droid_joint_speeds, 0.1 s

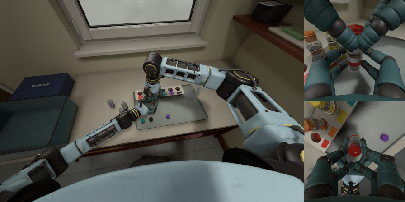R joints 74 27 -80 96 76 -94 -153, 460 -63 132, -1 0 -100, -76 -65 0, 18, tips 18 -16 131, 19 18 131, -19 5 127, -19 -6 127. L joints 23 30 -65 99 -12 -7 136, 470 -76 72, 56 -80 -21, -82 -58 1, 25, tips 18 21 130, 19 -20 130, -19 -21 130, -19 22 130. Torso joints 695. Base. Head -8 56. Camera 124 -10 603, 55 -8 -83, -14 -99 0

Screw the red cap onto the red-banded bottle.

[-0.07, -0.07, 0.10, -0.11, -0.07, -0.05, 1.20, 0.97, 0.000, 0.000, 0.000, 0.000, 0.000, 0.000, 0.000, 0.000, 0.000, 0.000, 0.000, 0.000, 0.00, 0.00, 0.00, 0.00, 0.00, 0.00, 0.00, 0.91, 0.000, 0.000, 0.000, 0.000, 0.000, 0.000, 0.000, 0.000, 0.000, 0.000, 0.000, 0.000, 0.000, 0.000, 0.000, 0.00, 0.00, 0.00]
